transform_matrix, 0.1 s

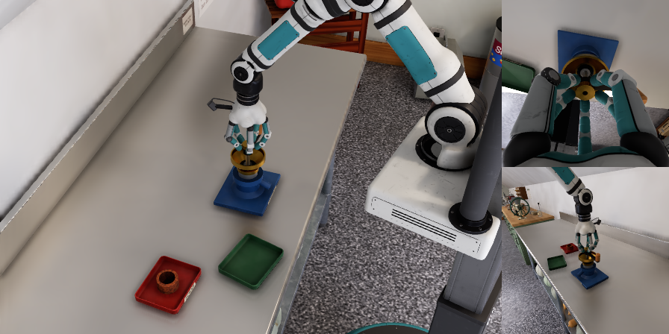R 582 61 185, 0 0 -100, -51 -86 0, 35, tips 0 -26 146, 24 -7 146, 14 21 145, -15 20 147, -24 -9 146. Base. Camera -194 1241 1335, 41 -63 -66, -84 -55 0
matrix: 0.860 -0.511 -0.002 0.582 -0.511 -0.860 -0.001 0.061 -0.001 0.001 -1.000 0.185; gripper: 0.035; thumb: 0.000 -0.026 0.146; index: 0.024 -0.007 0.146; middle: 0.014 0.021 0.145; ring: -0.015 0.020 0.147; little: -0.024 -0.009 0.146
base: 0.000 0.000 0.000

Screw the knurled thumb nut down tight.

matrix: 0.998 -0.065 -0.002 0.582 -0.065 -0.998 -0.002 0.060 -0.002 0.002 -1.000 0.185; gripper: 0.039; thumb: 0.000 -0.028 0.146; index: 0.026 -0.008 0.146; middle: 0.015 0.023 0.145; ring: -0.017 0.023 0.147; little: -0.027 -0.009 0.146
